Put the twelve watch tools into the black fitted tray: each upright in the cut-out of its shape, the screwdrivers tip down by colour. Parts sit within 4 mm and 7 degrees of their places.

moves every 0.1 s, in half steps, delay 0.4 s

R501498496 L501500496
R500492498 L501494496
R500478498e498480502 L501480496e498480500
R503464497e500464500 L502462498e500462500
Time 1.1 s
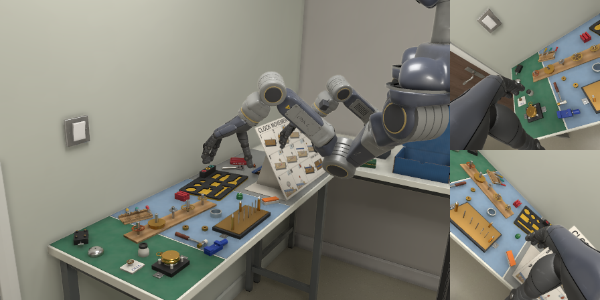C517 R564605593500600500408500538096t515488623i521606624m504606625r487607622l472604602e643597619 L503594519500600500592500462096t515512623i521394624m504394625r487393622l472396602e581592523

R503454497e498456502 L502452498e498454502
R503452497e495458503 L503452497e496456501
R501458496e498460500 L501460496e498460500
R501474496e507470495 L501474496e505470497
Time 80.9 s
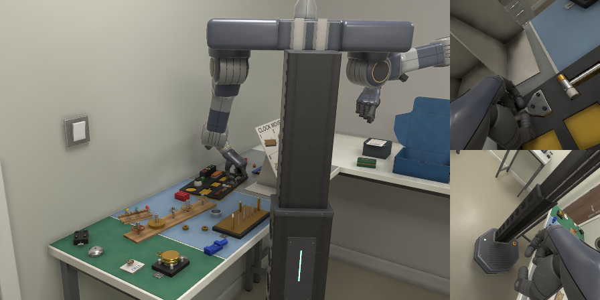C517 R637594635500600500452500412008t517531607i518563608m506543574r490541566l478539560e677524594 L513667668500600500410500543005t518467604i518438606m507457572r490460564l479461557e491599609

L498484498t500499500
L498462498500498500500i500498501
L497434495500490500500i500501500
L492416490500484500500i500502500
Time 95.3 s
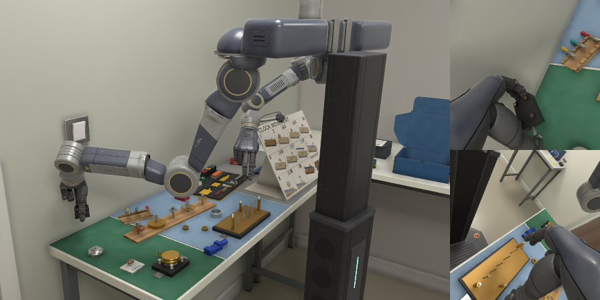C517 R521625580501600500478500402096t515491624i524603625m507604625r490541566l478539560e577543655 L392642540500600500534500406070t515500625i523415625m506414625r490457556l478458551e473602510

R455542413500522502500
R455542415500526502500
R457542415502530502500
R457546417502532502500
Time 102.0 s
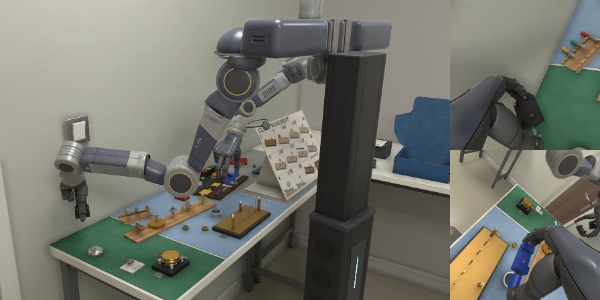C517 R505628583500600500448500414081t515500625i524596626m506596625r490543556l478542551e569545654 L392642540500600500534500406070t516500625i523414625m506414625r490457556l478458551e473602510

Lt500482501i499510500 B508464533
B511454542
B513447548
B515442553
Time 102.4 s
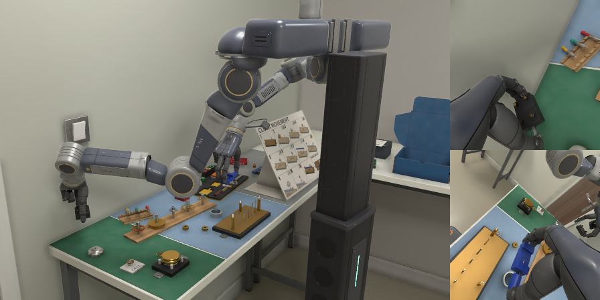C517 R505628583500600500450500413081t515500625i524596626m506596625r490543556l478542551e568546656 L393643538501600500536500407070t516500625i523414625m506414625r490457556l478458551e474602511

B515440556
B515441557
Rt502518501i499491501m500491500 B515443554
B514448549
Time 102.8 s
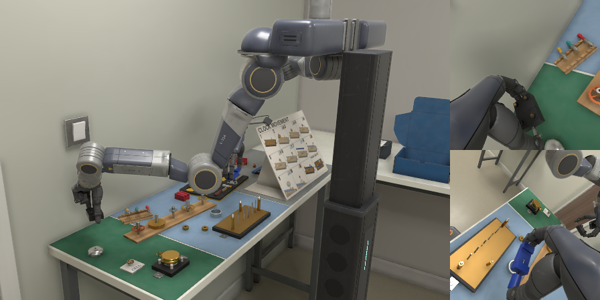C517 R510628598500600500464500407081t515500625i524596626m506596625r490543556l478542551e560546679 L407642536500600500550500413071t515500625i523414625m506414625r490457556l478458551e491602520

B511455542
B508465533
B505476523
B503488512
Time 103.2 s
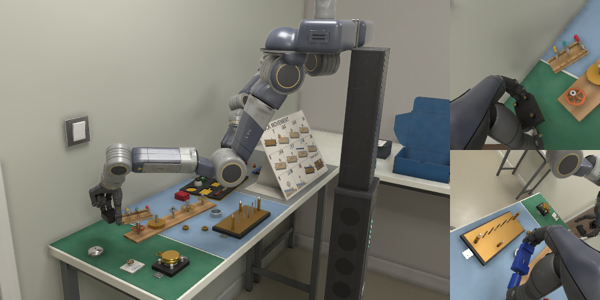C517 R511628609500600500478500402081t515500625i524596626m506596625r490543556l478542551e551546695 L418642533500600500562500422071t515500625i523415625m506414625r490457556l478458551e503602529

Rt500518500
hold
hold
hold
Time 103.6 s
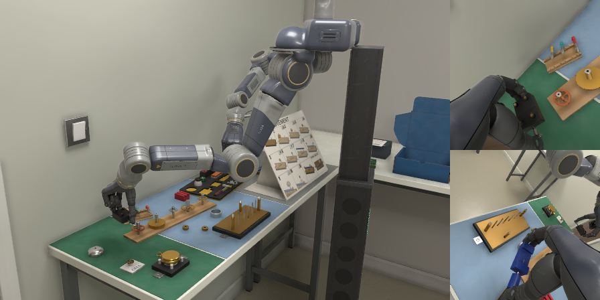C517 R512628618500600499487499401081t516500625i523596626m506596625r490543556l478542551e541546707 L426642533500600500569500428071t515500625i523415625m506414625r490457556l478458551e511602538

Lt499482500
hold
Rt499518501
hold
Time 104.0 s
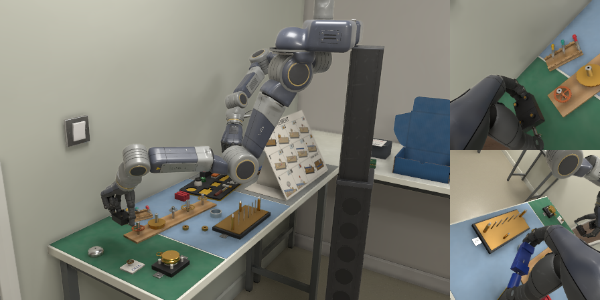C517 R511628616500600500488500401081t516500625i523596626m506596625r490543556l478542551e541545708 L426642531500600500569500428071t515500625i523414625m506414625r490457556l478458551e512602538

hold
R502500502
R492502517500502500500
R482506537500504500500
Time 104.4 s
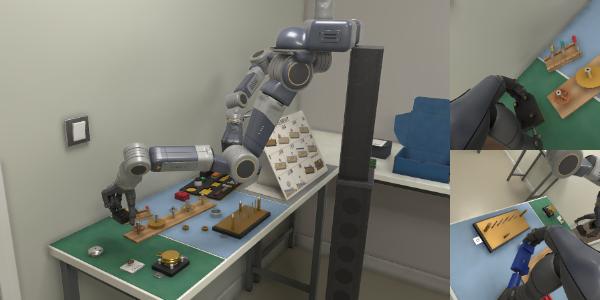C517 R511628617500600500488500401081t515500625i523596626m506596625r490543556l478542551e541546708 L426642532500600500569500428070t514500625i523415625m506414625r490457556l478458551e512602538

R473512560500506500500 Lt502482501
R469516579500510500500
R476518591500516500500e562516528
R487518597500520500500e567506529
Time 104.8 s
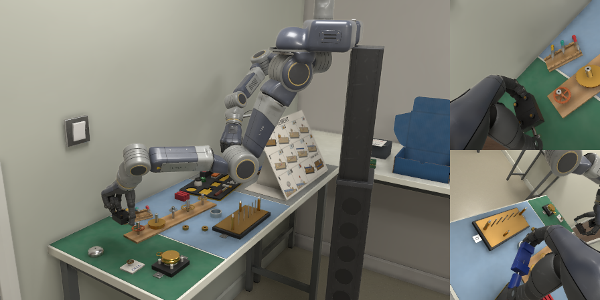C517 R509629621500600500486500401081t515500625i523596626m506596625r490543556l478542551e544547710 L426642532500600500569500428070t514500625i523415625m506414625r490457556l478458551e512602538

R495518599502522500500e572508526
R499518600502524500500e571512520
R499524598500522500500e565516512
R498532596500518500500e552522505
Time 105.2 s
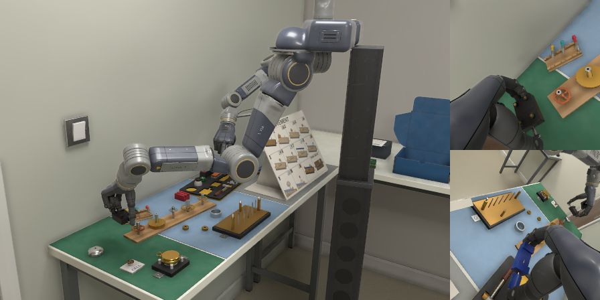C517 R503633640500600500475500403081t515500625i523596626m506596625r490543556l478542551e557550716 L426642532500600500569500428071t515500625i523415625m506414625r490457556l478458551e512602538

R496546587502512500500e537534498
R494558576502508500500e521544490
R494564556e505546485
R497564534e496544483
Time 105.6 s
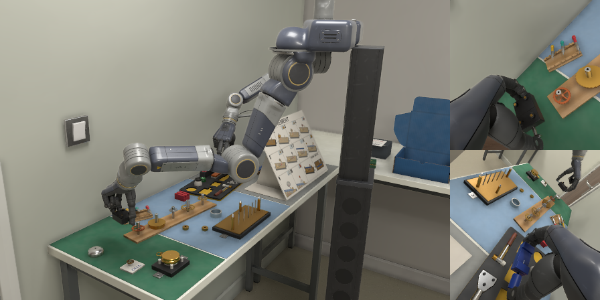C517 R503637659500600500461500408081t515500625i523596626m506596625r490543556l478542551e569553719 L426642532500600500569500428071t515500625i523415625m506414625r490457556l478458551e512602538

R499552516e493538484
R501534504e494526489
R502516500e495510495
Re496500499
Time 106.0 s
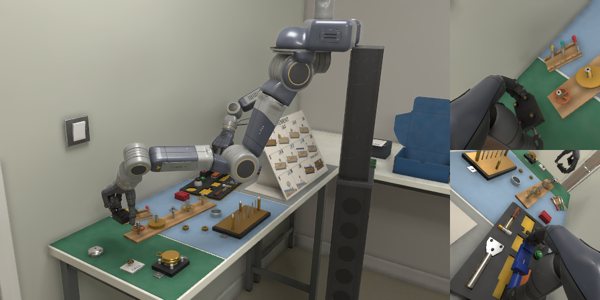C517 R501653675500600500456500410081t514500625i523596626m506596625r490543556l478542551e575564716 L426642532500600500569500428071t515500625i523415625m506414625r490457556l478458551e512602538

R502498500500502500500
hold
R502500498
R506508499
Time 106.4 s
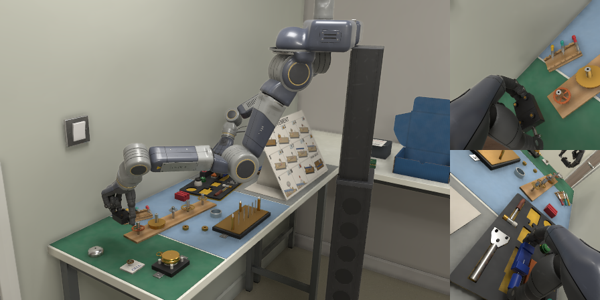C517 R501657675500600500457500410081t514500625i523596626m506596625r490543556l478542551e575567714 L426642532500600500569500428071t515500625i523415625m506414625r490457556l478458551e512602538

R508516500
R506520501t502518500i500491501
R504520499t501514501i500493501m500494500
Rt500504500i500498500m500498500
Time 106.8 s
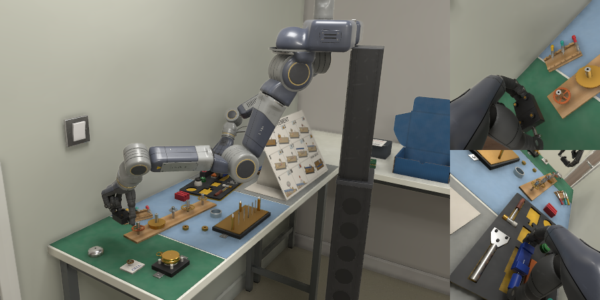C517 R501658675500600500456500410081t514500625i523596626m506596625r490543556l478542551e575567714 L426642532500600500569500428071t515500625i523415625m506414625r490457556l478458551e512602538

R502502498t499499500i500501500m500501500
Rt500498500i500502500m500502500
Rt500497500i500503500m500503500
Rt500497500i500503500m500504500
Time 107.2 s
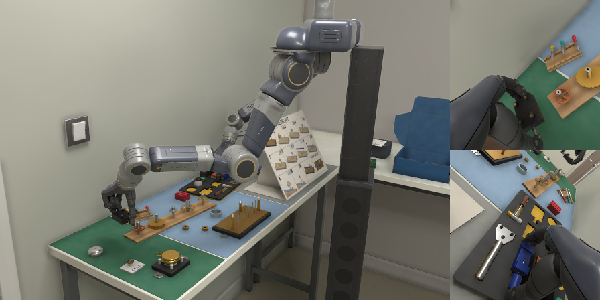C517 R502662676500600500456500410081t515500625i524596626m506596625r490543556l478542551e575570713 L426642532500600500569500428071t515500625i523415625m506414625r490457556l478458551e512602538

Rt500495500i500503500m500504500r500500503l501498503
Ri500502500r500499504l500499503
Rr500498507l500499504
Rr500499504
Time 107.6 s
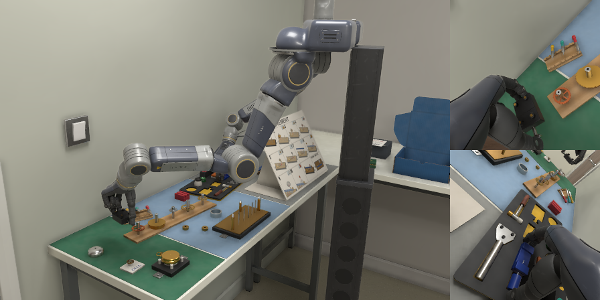C517 R502662676500600500456500410088t515496624i524599625m506599625r490543556l478542551e575571713 L426642532500600500569500428071t515500625i523415625m506414625r490457556l478458551e512602538

Rr500501503
Rr500500502l501498503
Rr500500502
Rl501499503
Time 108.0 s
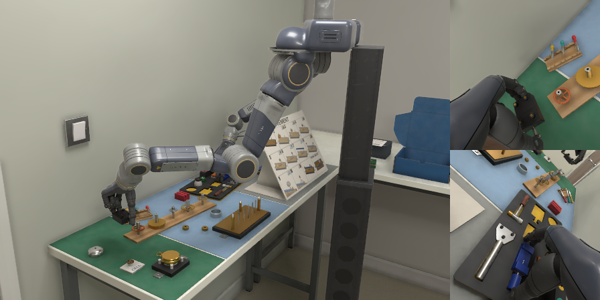C517 R502662676500600500456500410095t515492624i524602625m506602625r490541562l478540555e575571713 L426642532500600500569500428071t515500625i523415625m506414625r490457556l478458551e512602538

Rr500499501
Rr500499501
Rr500499501
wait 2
R502498498
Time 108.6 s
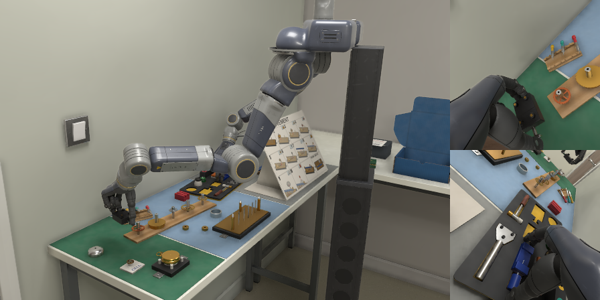C517 R502662675500600500456500410095t515492624i524602625m506602625r490540566l479539559e575571713 L426642532500600500569500428071t515500625i523415625m506414625r490457556l478458551e512602538

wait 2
R502484498 L500496520500492500500
R502466498e501474513 L497494544500484500500
R505446505500502500500e506460520 L492492568500474500500
R507436514500504500500e516456520 L490490586500468500500
R515444536500510500500e533466515 L489490596500464502500
R522462558500518500500e545478510 L491490596500464502500
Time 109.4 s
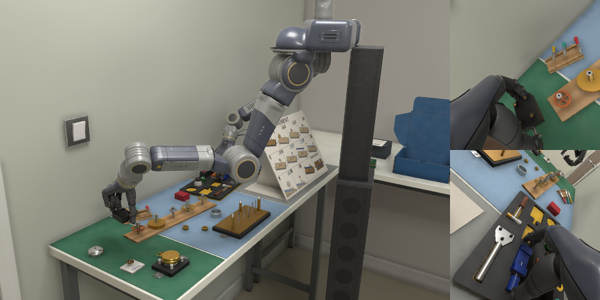C517 R502660675500600500456500410095t515492624i524602625m506602625r490540566l479539559e575570713 L426642535501600500572500431071t515500625i523415625m506414625r490457556l478458551e512602539

R525480563500520500500e546486506 L498492596500464500500
R522494558500518502500e536494502 L504494595500462500500
R517500543500514500500 L512498595502462500500
R510500529500508500500 L521502594502462500500
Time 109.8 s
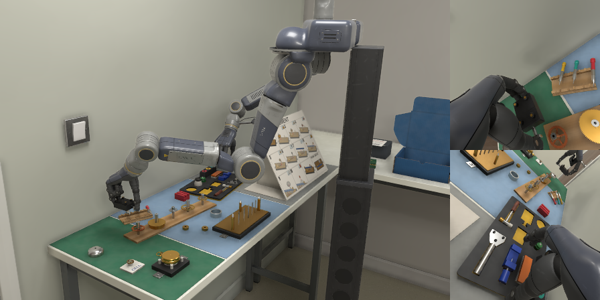C517 R504648681500600501451500413095t515492624i524602625m506602625r490540566l479539559e580561717 L423640554500600500587500451071t515500625i523415625m506414625r490457556l478458551e518606546

R506498511500504500500 L529504592500462500500
L538506590500462500500
L544508589502462500500
L550512589502462500500
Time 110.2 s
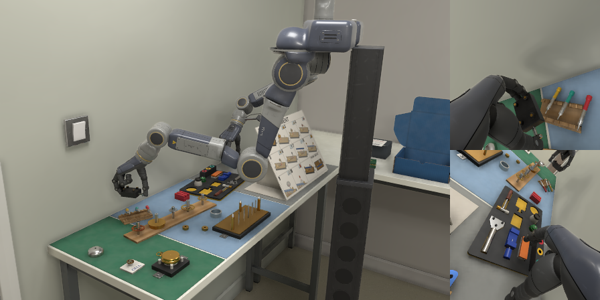C517 R508646693500600500440500420095t515492624i524602625m506602625r490540566l479539559e589559718 L424640576501600500597500477071t515500625i523415625m506414625r490457556l478458551e522607552

L555512588500462500500
L559512586500462500500
L560512583500462500500
L561512577500462500500
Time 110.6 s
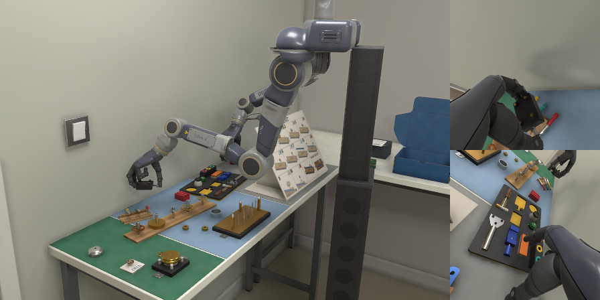C517 R509646694500600500439500420095t515492624i524602625m506602625r490540566l479539559e590559718 L434642599500600500600500509071t515500625i523415625m506414625r490457556l478458551e526608559

R500498498 L562512573502462500500
L563510567502462498500
L563508557502462498500
L563506550500462500500
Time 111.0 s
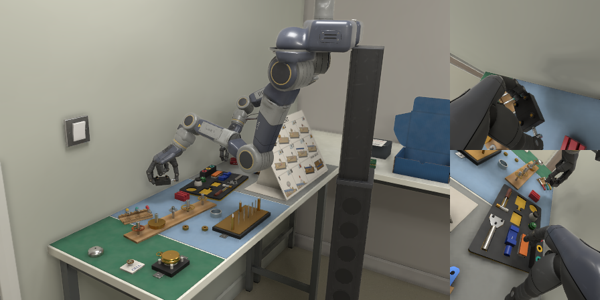C517 R509646694500600500439500420095t515492624i524602625m506602625r490540566l479539559e590559718 L446645615500600499594500533071t515500625i523415625m506414625r490457556l478458551e525606565

L563506540500464500500
L565504530502464498500
L565506520502462498500
L564510516500462500500
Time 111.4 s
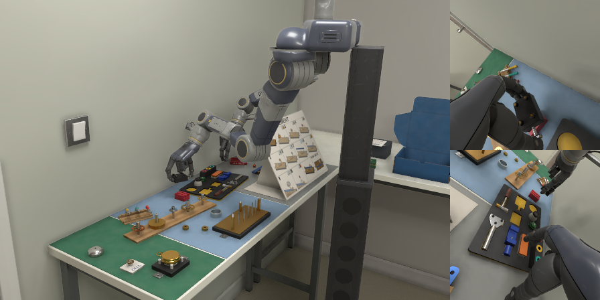C517 R509646694500600500439500420095t515492624i524602625m506602625r490540566l479539559e590559718 L461648631499600500579501562071t515500625i523415625m506414625r490457556l478458551e524600580

L561520513500466500500
L551530509500472498500
L534534505500482498500
L516530501500492500500
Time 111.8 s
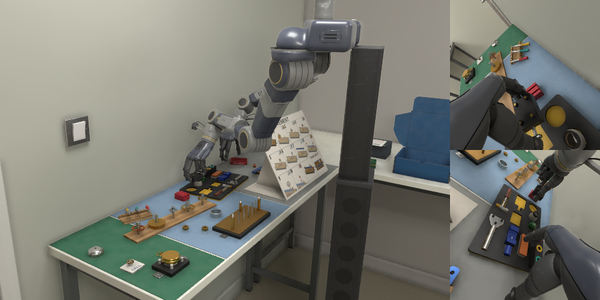C517 R509646694500600500439500420095t515492624i524602625m506602625r490540566l479539559e590559718 L476650637499600500558500582071t515500625i523415625m506414625r490457556l478458551e527596589

L505518497
hold
hold
hold
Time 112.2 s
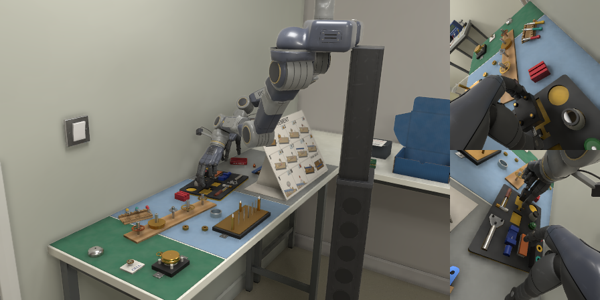C517 R509646694500600500439500420095t515492624i524602625m506602625r490540566l479539559e590559718 L483657639500600499545501589071t515500625i523415625m506414625r490457556l478458551e529594593

hold
hold
R501498496 L501498496
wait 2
L501498496
hold
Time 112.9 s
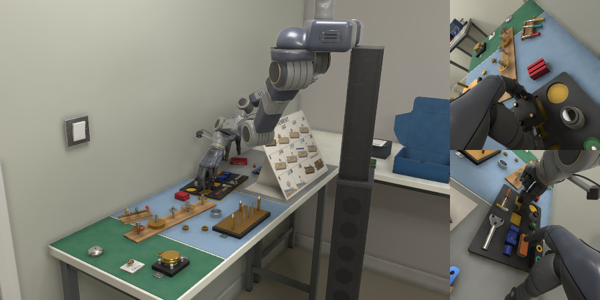C517 R509646694500600500439500420095t515492624i524602625m506602625r490540566l479539559e590559718 L483658639500600500545500589071t515500625i523415625m506414625r490457556l478458551e529593594

L501498496
L497502493
L496508489
L498512491
L499514496
L501514496502498500500
L503512497t501486501i500507500m500506500
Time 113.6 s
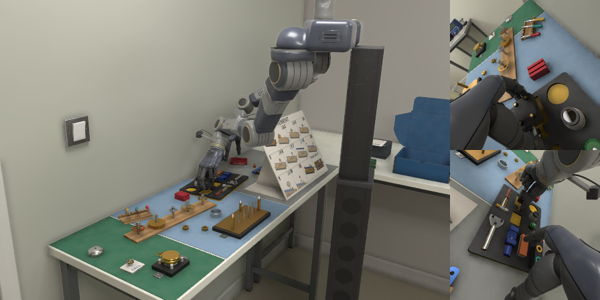C517 R509646694500600500439500420095t515492624i524602625m506602625r490540566l479539559e590559718 L483658638500600500545500589071t515500625i523415625m506414625r490457556l478458551e528594593

Lt500495501i500502500m500502500
L500500498t500501500i500499500m500499500
Lt500502500i500498500m500498500
Lt500503500i500497500m500496500
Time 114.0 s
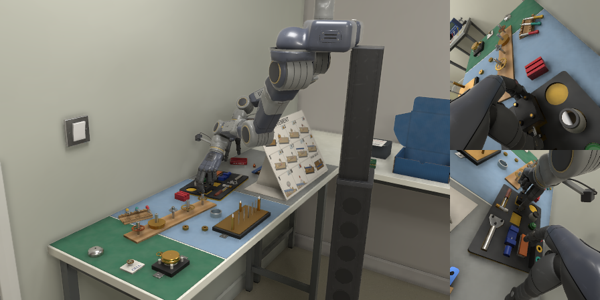C517 R509646694500600500439500420095t515492624i524602625m506602625r490540566l479539559e590559718 L482662638500600500545500589071t515500625i523415625m506414625r490457556l478458551e528594593

Lt500504500i500496500m500495500
Lt500506499i500490500m500486500r500502503l501502502
Lt500503500i500490500m500485500r500503504l500502505
Lt500499500i500493500m500490499r500502507l500501504
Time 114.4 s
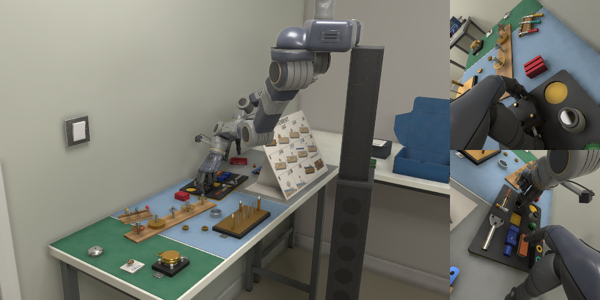C517 R509646694500600500439500420095t515492624i524602625m506602625r490540566l479539559e590559718 L482662638500600500545500589075t515503625i523413625m506413625r490457556l478458551e528593593

Lm500499500l500501503
Lm500503500r500500504l500500502
hold
Lr500500502l501500502
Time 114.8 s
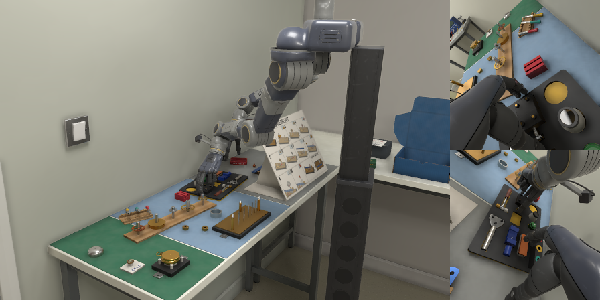C517 R509646694500600500439500420095t515492624i524602625m506602625r490540566l479539559e590559718 L482662638500600500545500589092t515508624i523403626m506400626r490459559l479460553e528593593

Ll501501502
Ll500500502
L503496497l500500501
L501490496
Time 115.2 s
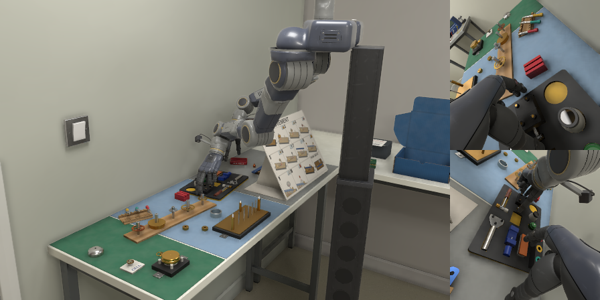C517 R509646694500600500439500420095t515492624i524602625m506602625r490540566l479539559e590559718 L482662638500600500545500589091t515506624i524400626m506400625r490460565l479461558e528594593

L501482496
L499474496
L498468498t500496500i500503500m500504500
L495462495t500488500i500511500m500512500
L490456492502502502500i500511500m500512500
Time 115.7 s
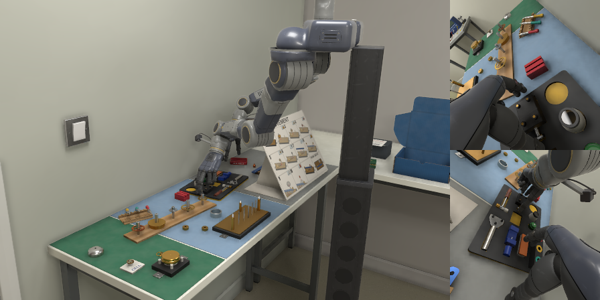C517 R509646694500600500439500420095t515492624i524602625m506602625r490540566l479539559e590559718 L482661638500600500545500589091t515506624i524400626m506400625r490460566l478461559e528594593

L478456489501504504500t500490500i500510500m500512500
L466464487501504504500t500489500i500510500m500512500
L457480482503506505500i500510500m500505500
L452494477503508505500t500497500i500504500m500505500
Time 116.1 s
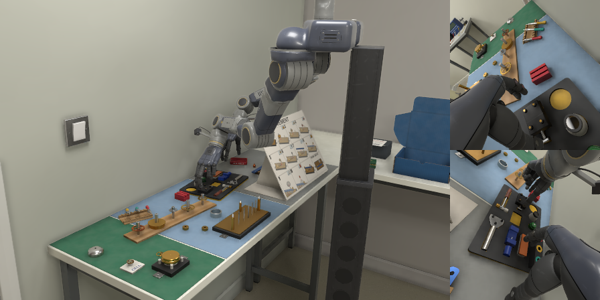C517 R509646694500600500439500420095t515492624i524602625m506602625r490540566l479539559e590559718 L481652637499600501545500589070t515496625i523410626m506410625r490460566l479461559e528595591

L456502468503508507500t500498500i500503500
L464504459505508507500
L469504454506508510500t500493499i500505499m500504499r500500498l500500499
L468506458506510510500t500499500i500502500m500501500r499500500l501500500
